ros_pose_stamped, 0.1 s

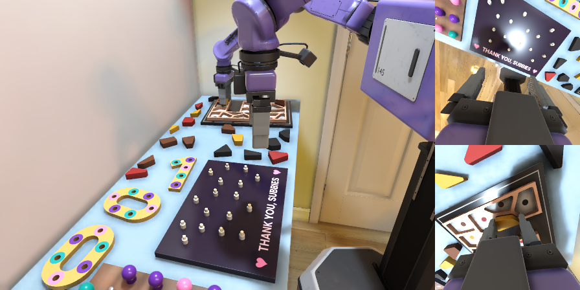R 549 -519 52, 0 0 -100, -37 -93 0, 49. L 461 167 233, 0 0 -100, 0 -100 0, 94. Base. Camera 505 656 473, 7 -87 -49, -100 -5 -6
right_pose: {position: {x: 0.5489, y: -0.5191, z: 0.0518}, orientation: {x: 0.982, y: -0.191, z: 0.002, w: 0.000}}
right_gripper: {position: 0.0489}
left_pose: {position: {x: 0.4608, y: 0.1666, z: 0.2332}, orientation: {x: 1.000, y: 0.000, z: 0.000, w: 0.000}}
left_gripper: {position: 0.0940}
base: {forward: 0.0000, left: 0.0000, turn_left: 0.000}

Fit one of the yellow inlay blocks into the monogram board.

right_pose: {position: {x: 0.5490, y: -0.5192, z: 0.0435}, orientation: {x: 0.982, y: -0.191, z: 0.002, w: 0.000}}
right_gripper: {position: 0.0390}
left_pose: {position: {x: 0.4608, y: 0.1668, z: 0.2331}, orientation: {x: 1.000, y: 0.000, z: 0.000, w: 0.000}}
base: {forward: 0.0001, left: 0.0000, turn_left: 0.000}
